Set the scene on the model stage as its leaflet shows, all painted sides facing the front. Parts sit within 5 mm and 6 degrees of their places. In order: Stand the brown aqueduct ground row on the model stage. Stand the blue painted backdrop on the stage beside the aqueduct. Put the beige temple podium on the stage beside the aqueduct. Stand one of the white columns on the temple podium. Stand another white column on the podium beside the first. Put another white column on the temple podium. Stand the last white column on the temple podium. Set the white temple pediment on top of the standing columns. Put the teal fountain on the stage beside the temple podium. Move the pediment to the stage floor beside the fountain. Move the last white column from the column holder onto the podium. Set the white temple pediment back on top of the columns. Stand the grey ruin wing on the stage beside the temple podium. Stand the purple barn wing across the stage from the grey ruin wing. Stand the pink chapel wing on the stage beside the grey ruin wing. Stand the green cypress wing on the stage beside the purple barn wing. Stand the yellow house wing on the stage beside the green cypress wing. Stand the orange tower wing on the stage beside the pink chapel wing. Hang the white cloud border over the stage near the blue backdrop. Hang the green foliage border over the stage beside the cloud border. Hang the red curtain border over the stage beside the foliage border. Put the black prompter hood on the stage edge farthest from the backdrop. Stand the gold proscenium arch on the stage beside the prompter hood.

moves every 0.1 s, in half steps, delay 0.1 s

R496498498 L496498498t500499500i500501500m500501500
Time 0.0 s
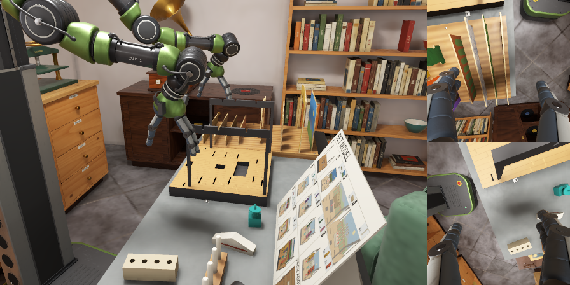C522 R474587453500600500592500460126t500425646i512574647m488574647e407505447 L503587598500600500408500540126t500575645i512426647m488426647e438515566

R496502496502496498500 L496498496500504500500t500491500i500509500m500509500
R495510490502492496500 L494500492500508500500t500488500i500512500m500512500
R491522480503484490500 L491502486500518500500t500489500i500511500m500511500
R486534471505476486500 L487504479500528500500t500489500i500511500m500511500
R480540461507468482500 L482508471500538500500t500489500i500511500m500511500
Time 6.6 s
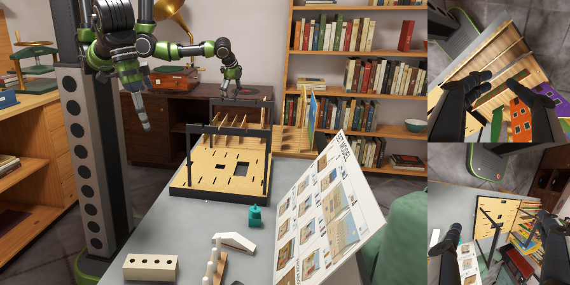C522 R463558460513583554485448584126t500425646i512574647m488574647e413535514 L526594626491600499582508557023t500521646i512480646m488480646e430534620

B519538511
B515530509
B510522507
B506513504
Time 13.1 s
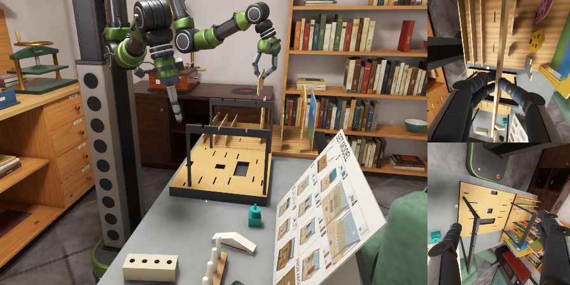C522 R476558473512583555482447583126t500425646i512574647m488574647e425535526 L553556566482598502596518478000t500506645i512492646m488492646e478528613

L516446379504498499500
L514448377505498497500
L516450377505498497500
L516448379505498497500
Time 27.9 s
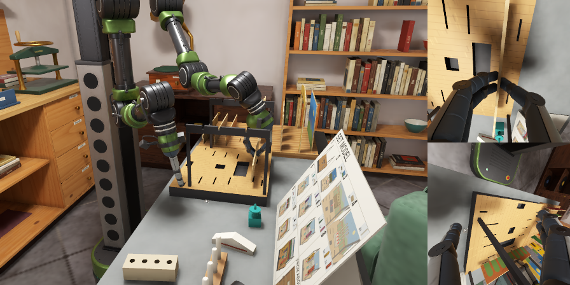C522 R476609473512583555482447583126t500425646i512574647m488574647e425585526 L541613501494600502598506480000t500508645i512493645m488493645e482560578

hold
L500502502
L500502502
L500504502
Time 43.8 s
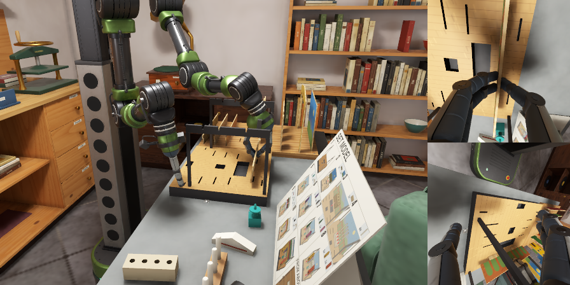C522 R476609473512583555482447583126t500425646i512574647m488574647e425585526 L541614501493600501597507479000t500507645i512493645m488493645e483560578

hold
hold
L497492504
L497486504
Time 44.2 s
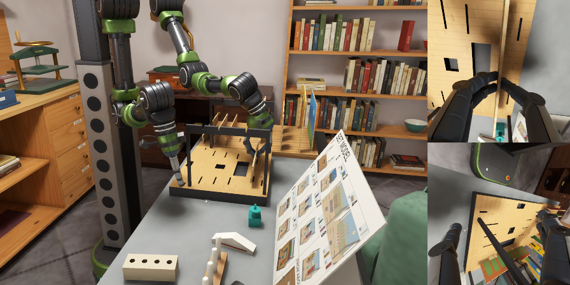C522 R476609473512583555482447583126t500425646i512574647m488574647e425585526 L541614501493600501597507479000t500507645i512493645m488493645e482560578

L498486502500498498500
L498490500
hold
L498496500500500500500
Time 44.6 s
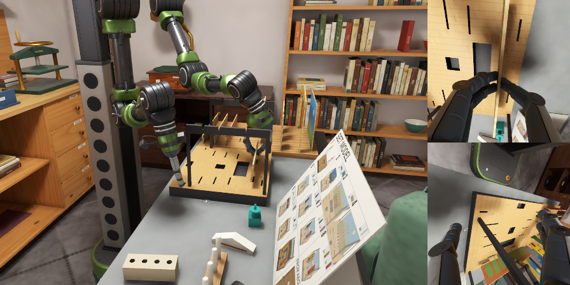C522 R476609473512583555482447583126t500425646i512574647m488574647e425585526 L541612501494600502598506479000t500507645i512493645m488493645e482560578

hold
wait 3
L498498500
L498500500500502500500
L498502500
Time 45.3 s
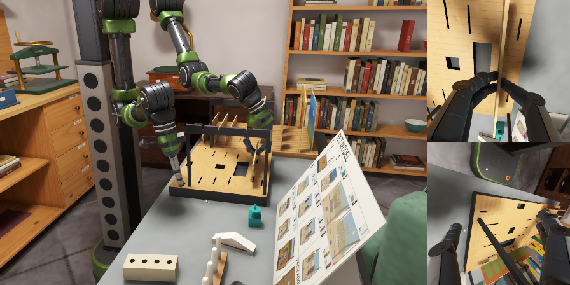C522 R476609473512583555482447583126t500425646i512574647m488574647e425585526 L540612500494600502598506479000t500507645i512493645m488493645e482560577

L500504502
hold
L500502502m500521489
hold
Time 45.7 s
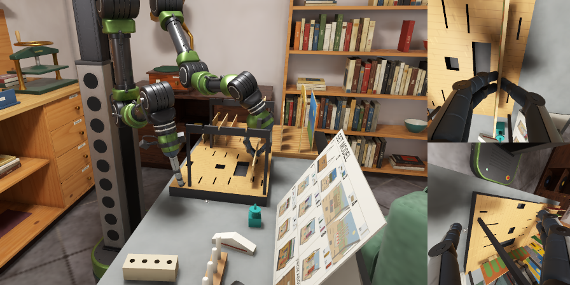C522 R476609473512583555482447583126t500425646i512574647m488574647e425585526 L541613500494600502597507478000t500507645i512493645m488493645e482560577

L498502502
L498502502
L498504502
L500508502
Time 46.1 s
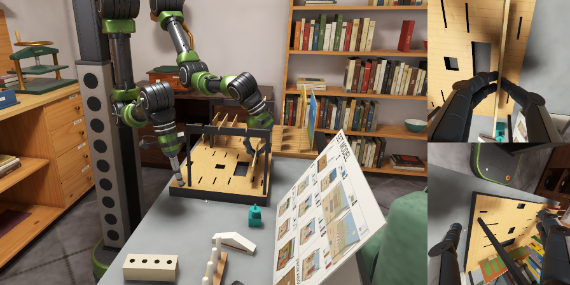C522 R476609473512583555482447583126t500425646i512574647m488574647e425585526 L540614500494600502597507479000t500507645i512493646m488493645e482560577

L500510502
L497514504
L497498504
hold
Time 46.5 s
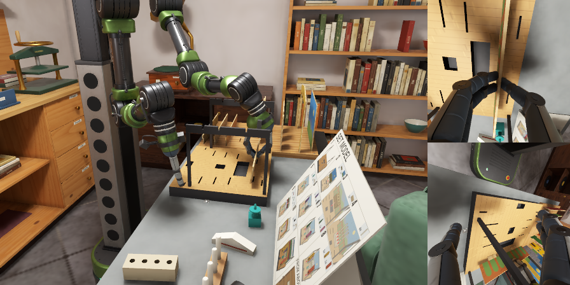C522 R475609473512583555482447583126t500425646i512574647m488574647e425585526 L541614500494600501597506479000t500507645i512493645m488493645e483559577

hold
hold
hold
hold
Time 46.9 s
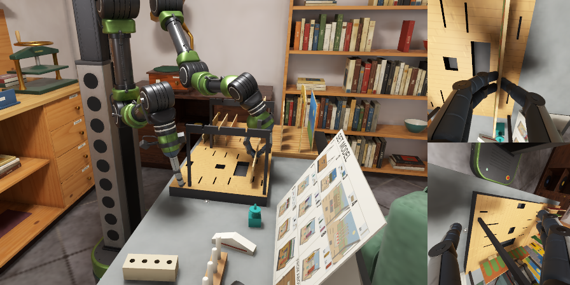C522 R476609473512583555482447583126t500425646i512574647m488574647e425585526 L541614500494600502597507478000t500507645i512493646m488493645e482560577

L498500502
L498506502
L498510502
L498514502
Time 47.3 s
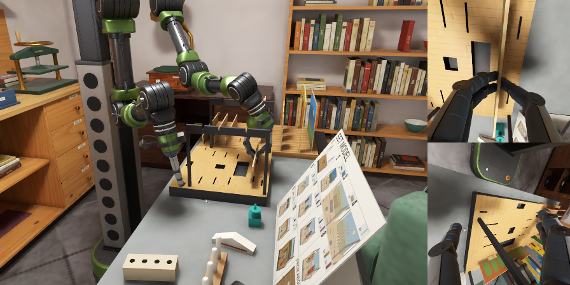C522 R476609473512583555482447583126t500425646i512574647m488574647e425585526 L541614500494600502597506479000t500507645i512493645m488493645e482560577

L497518504
L498498502
hold
hold
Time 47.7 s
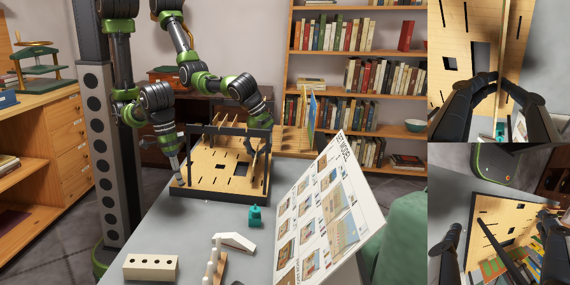C522 R476609473512583555482447583126t500425646i512574647m488574647e425585526 L541614500494600502597506479000t500507645i512493645m488493645e483559577

hold
hold
hold
L497492504
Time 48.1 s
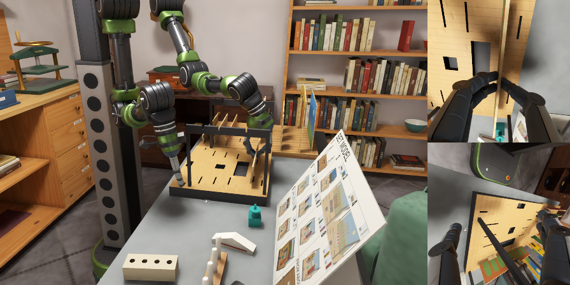C522 R476609473512583555482447583126t500425646i512574647m488574647e425585526 L541614500494600502597507478000t500507645i512493645m488493645e482560577

L497488504
L497486506500498502500
L495488509
L495494509
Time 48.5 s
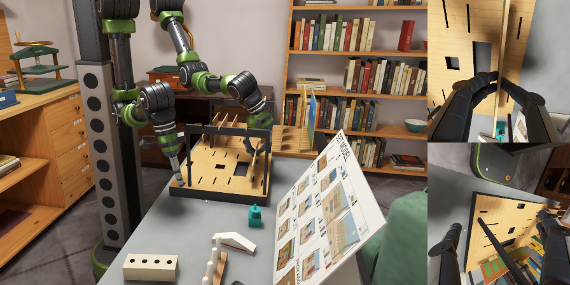C522 R476609473512583555482447583126t500425646i512574647m488574647e425585526 L540612501493600502598507479000t500507645i512493645m488493645e482560578

hold
hold
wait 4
L500500502498500500500
L500502502
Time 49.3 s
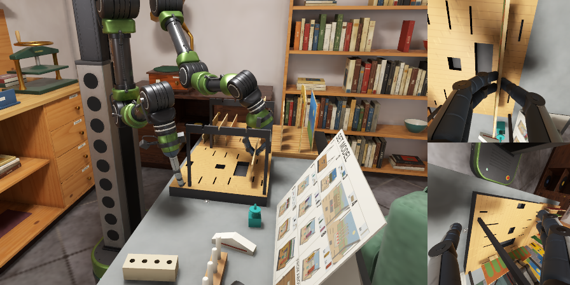C522 R476609473512583555482447583126t500425646i512574647m488574647e425585526 L540612501493600502598508479000t500507645i512493645m488493645e482560578

L500504502
hold
L498502502
L498502502
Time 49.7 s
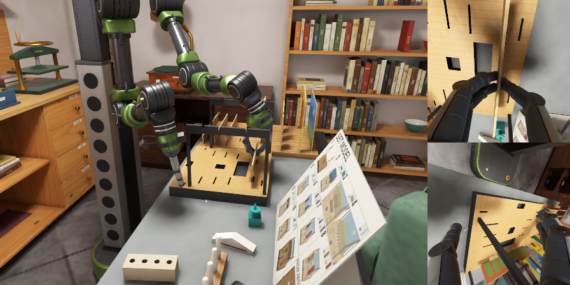C522 R476609473512583555482447583126t500425646i512574647m488574647e425585526 L540613501493600501598507479000t500507645i512493645m488493645e482560578

hold
L497502504
L499502504
L499506504
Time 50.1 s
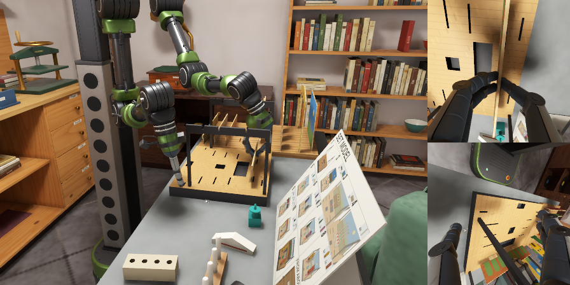C522 R476609473512583555482447583126t500425646i512574647m488574647e425585526 L540613501493600501598507479000t500507645i512493645m488493645e482561578

L500510502
L498512502
L498498502
hold
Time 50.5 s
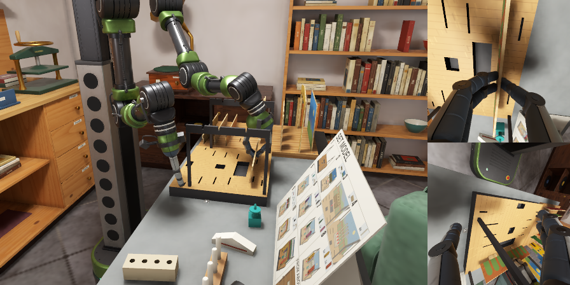C522 R476609473512583555482447583126t500425646i512574647m488574647e425585526 L540614501493600501598507479000t500507645i512493645m488493645e482560578

hold
hold
L497498504
hold
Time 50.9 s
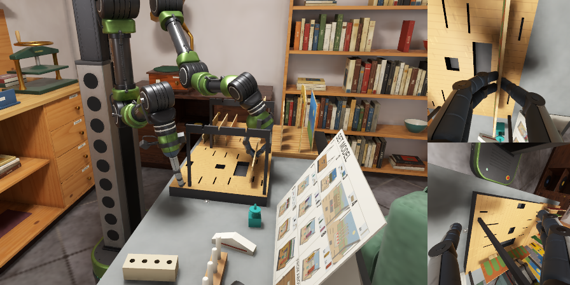C522 R476609473512583555482447583126t500425646i512574647m488574647e425585526 L540614501493600501598507479000t500507645i512493645m488493645e482560578

hold
L498502502
L498508502
L498512502
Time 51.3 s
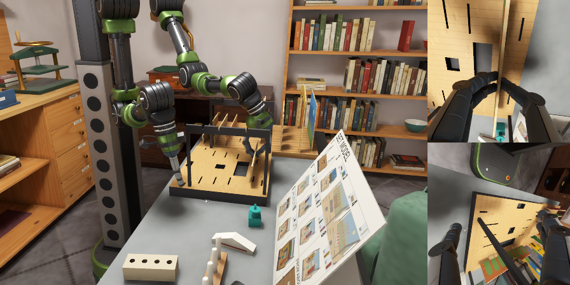C522 R476609473512583555482447583126t500425646i512574647m488574647e425585526 L540614501493600501598507479000t500507645i512493645m488493645e482560578

L497516504
L500498502
L498498502
hold
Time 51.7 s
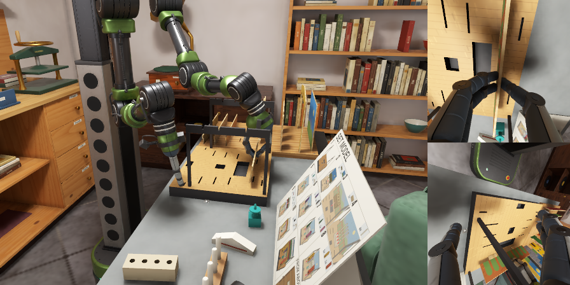C522 R475609473512583555482447583126t500425646i512574647m488574647e425585526 L540614501493600501598507479000t500507645i512493645m488493645e482560578

hold
hold
hold
L497492504
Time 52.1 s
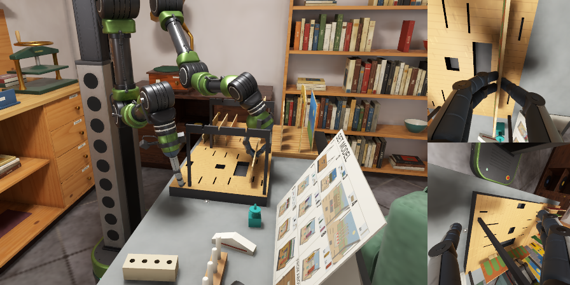C522 R476609473512583555482447583126t500425646i512574647m488574647e425585526 L540614501493600501598507479000t500507645i512493645m488493645e482560578

L499488504
L501486504
L503490505
hold
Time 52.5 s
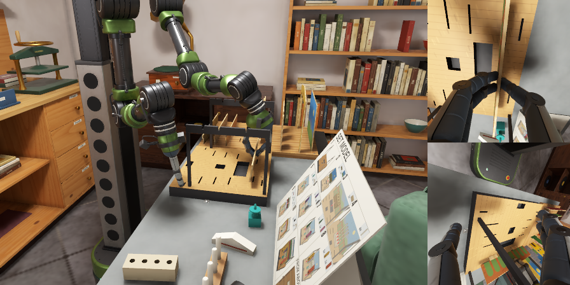C522 R476609473512583555482447583126t500425646i512574647m488574647e425585526 L540612501493600501598507479000t500507645i512493645m488493645e482560578

hold
hold
L498496502
hold
hold
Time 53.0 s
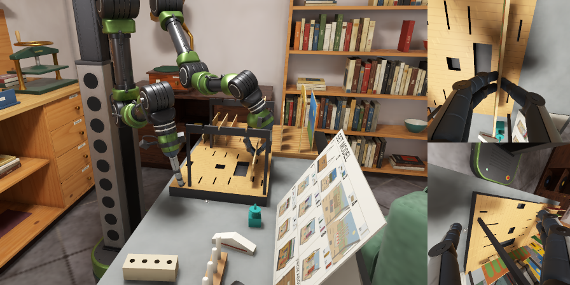C522 R476609473512583555482447583126t500425646i512574647m488574647e425585526 L541612501493600501598507479000t500507645i512493645m488493645e482560578

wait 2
L500500502500500498500
L500502502
L500504502
L500504502
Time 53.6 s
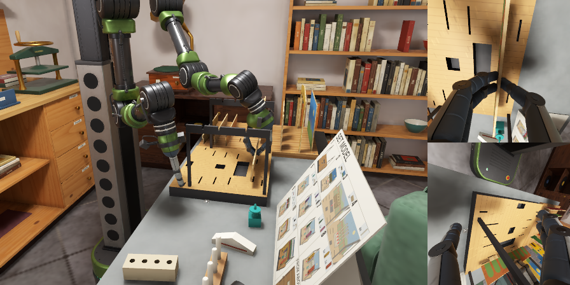C522 R476609473512583555482447583126t500425646i512574647m488574647e425585526 L541612501494600501598507479000t500507645i512493645m488493645e482560578

hold
L500502502
hold
L498502502
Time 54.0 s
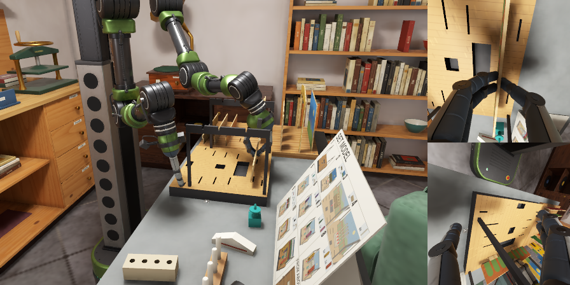C522 R476609473512583555482447583126t500425646i512574647m488574647e425585526 L541613501494600501598507479000t500507645i512493645m488493645e482560578

L498502502
L498504502
L498506502
L497510504
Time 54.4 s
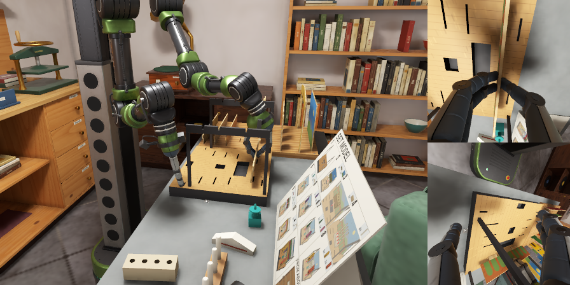C522 R476609473512583555482447583126t500425646i512574647m488574647e425585526 L541614501494600501598507479000t500507645i512493645m488493645e482560578

L497514504
L498498502
hold
hold
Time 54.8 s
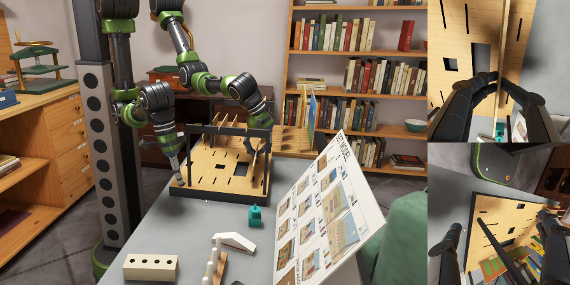C522 R476609473512583555482447583126t500425646i512574647m488574647e425585526 L541614501494600501598507479000t500507645i512493645m488493645e482560578

hold
L497498504
hold
L499500504
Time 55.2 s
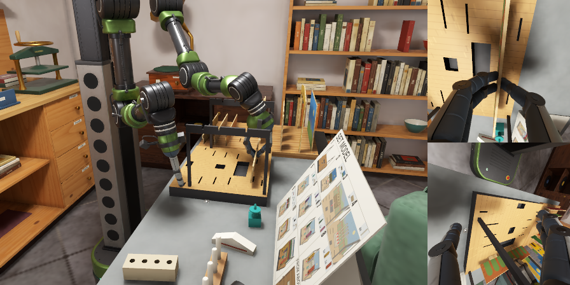C522 R476609473512583555482447583126t500425646i512574647m488574647e425585526 L541614501494600501598507479000t500507645i512493645m488493645e482560578

L499504504
L499508504
L497512504
L497516504
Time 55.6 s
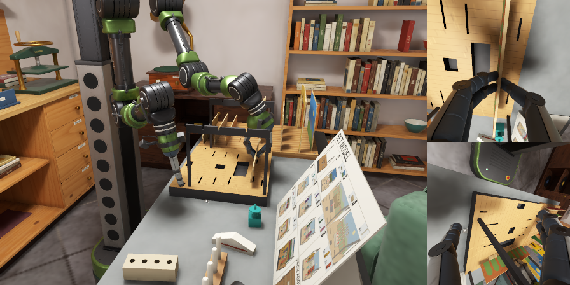C522 R476609473512583555482447583126t500425646i512574647m488574647e425585526 L541614501494600501598506479000t500507645i512493645m488493645e482560578

L500498502
L497498504
hold
Lt500474484i500521489
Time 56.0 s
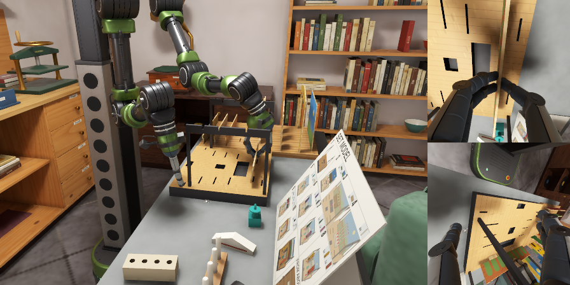C522 R476609473512583555482447583126t500425646i512574647m488574647e425585526 L541614501493600501598507479000t500507645i512493645m488493645e482560578

hold
hold
L497494504
L498490502
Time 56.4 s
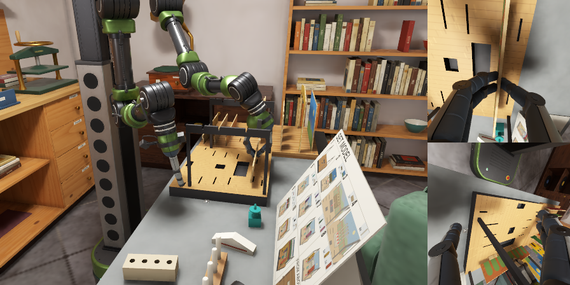C522 R476609473512583555482447583126t500425646i512574647m488574647e425585526 L541614501494600501598507479000t500507645i512493645m488493645e482560578

L498488502499500496500
L498490502497500492500
L497494504497500490500
L497496504497500490500
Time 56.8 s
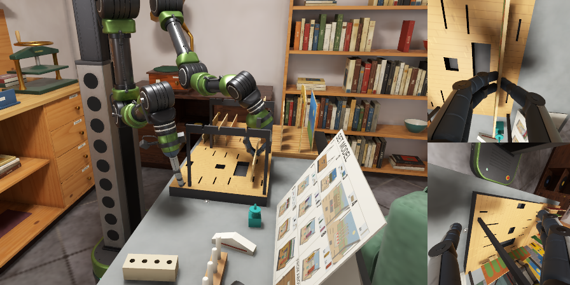C522 R476609473512583555482447583126t500425646i512574647m488574647e425585526 L541612501497600500598503479000t500507645i512493645m488493645e481562579

L498496502497500490500
L496496501497500490500
L496498501497500492500
hold
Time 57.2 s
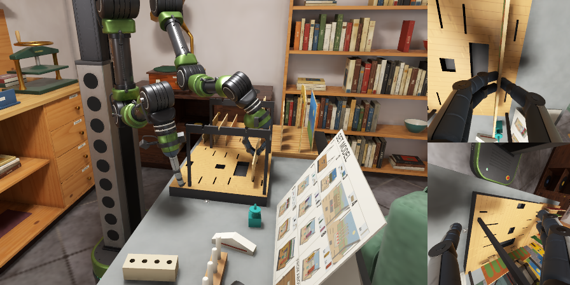C522 R476609473512583555482447583126t500425646i512574647m488574647e425585526 L540612501503600499598497479000t500507645i512493645m488493645e479564581

hold
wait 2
L500498502
L502498502502500502500
L502500502
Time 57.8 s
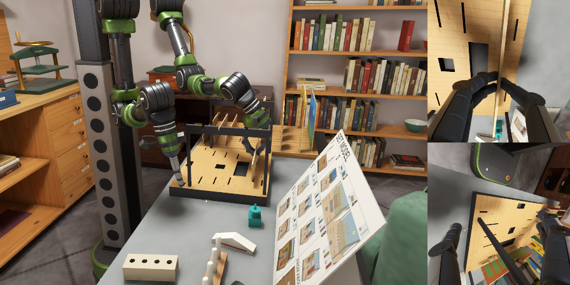C522 R476609473512583555482447583126t500425646i512574647m488574647e425585526 L540612501503600499598496479000t500507645i512493645m488493645e479564581

L502502502
L500504502
hold
L498502502
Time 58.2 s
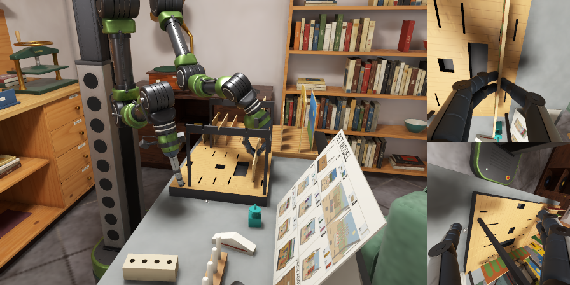C522 R476609473512583555482447583126t500425646i512574647m488574647e425585526 L541613501503600499598497479000t500507645i512493645m488493645e479563580

L498502502
hold
L500502502
L500504502
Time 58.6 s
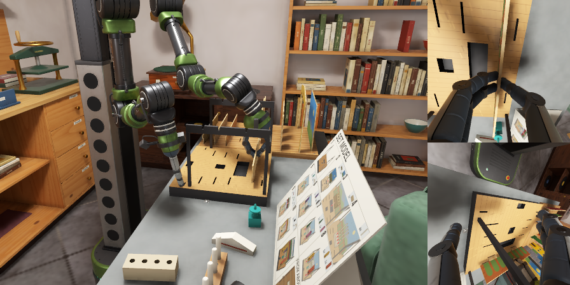C522 R476609473512583555482447583126t500425646i512574647m488574647e425585526 L541614501503600499598497479000t500507645i512493645m488493645e479563580

L500508502
L500510502
L500512502
L498512502
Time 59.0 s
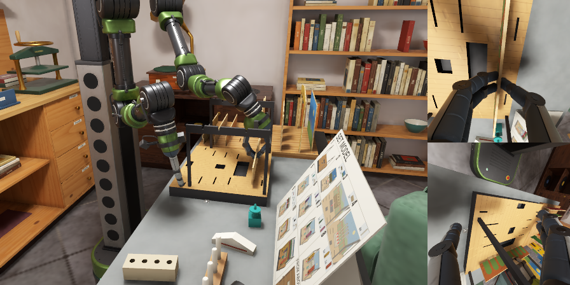C522 R476609473512583555482447583126t500425646i512574647m488574647e425585526 L541615501503600500598497479000t500507645i512493645m488493645e479563580

L497512504
L497512504
L500510502
L500506502
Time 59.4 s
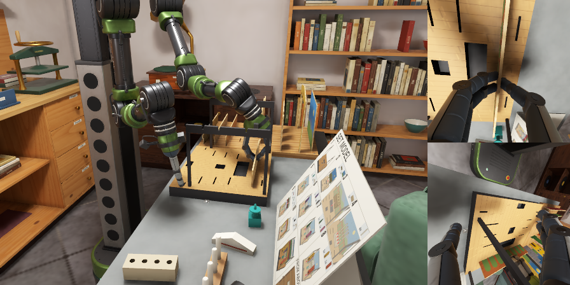C522 R476609473512583555482447583126t500425646i512574647m488574647e425585526 L541618501503600500598497479000t500507645i512493646m488493645e479563580

L500502502
hold
hold
Lt500486493i500511495m500511495
Lt500501500i500501500m500501500
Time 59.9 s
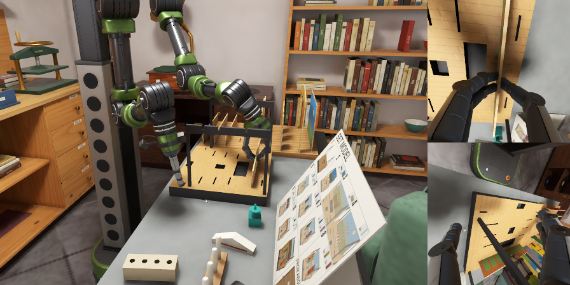C522 R476609473512583555482447583126t500425646i512574647m488574647e425585526 L541618501503600499598497479000t500507645i512493645m488493645e479563580

Lt500501500i500499500m500499500
Lt500502500i500497500m500497500
Lt500502500i500496500m500496500
Lt500509499i500491500m500491500
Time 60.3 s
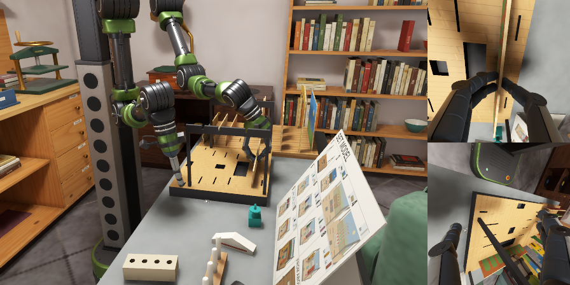C522 R476609473512583555482447583126t500425646i512574647m488574647e425585526 L541618501503600499598497479003t500510646i512490646m488490646e479563580

Lt500514500i500487501m500487501
Lt500511500i500490501m500490501
hold
hold
